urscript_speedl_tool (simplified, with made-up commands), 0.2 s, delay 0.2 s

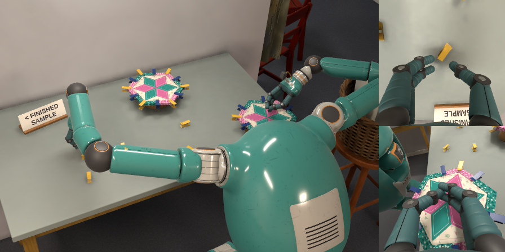R 370 1261 1524, -69 58 -44, -45 15 88, 0, tips 0 -3 141, 12 1 145, -12 1 145. L -325 1331 1366, -1 100 1, -86 0 -51, 28, tips 0 23 146, 12 -22 147, -12 -22 147. Base. Camera 2182, 3 67 74, 100 -5 0

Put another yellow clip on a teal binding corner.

right: speedl(in_tool([0.000, 0.000, 0.000, 0.00, 0.00, 0.00]), a=5)
right: rq_move(255)
right: set_thumb([0.000, 0.000, 0.000])
right: set_index([0.000, 0.000, 0.000])
right: set_middle([0.000, 0.000, 0.000])
left: speedl(in_tool([0.000, 0.000, 0.060, -0.01, 0.06, -0.02]), a=5)
left: rq_move(198)
left: set_thumb([0.000, 0.000, 0.000])
left: set_index([0.000, 0.000, 0.000])
left: set_middle([0.000, 0.000, 0.000])
set_base([0.000, 0.000, 0.00])
